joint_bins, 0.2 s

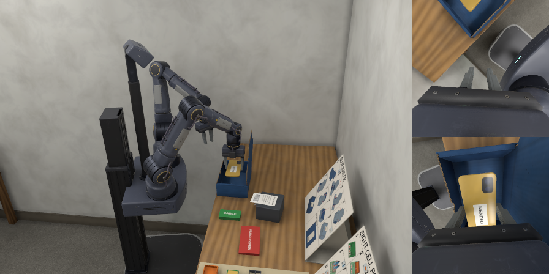R joints -30 38 -3 100 -20 54 -36, 431 -30 106, 0 0 -100, 97 -22 0, 72. L joints -79 2 -53 127 -21 58 -22, 307 141 182, 9 0 -100, -86 -51 -7, 30. Torso joints 477. Base. Camera 298 -1678 1127, 0 89 -45, 100 -3 -6

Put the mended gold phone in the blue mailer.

129 135 127 132 126 117 130 156 128 128 128 128 128 128 128 69 128 128 128 128
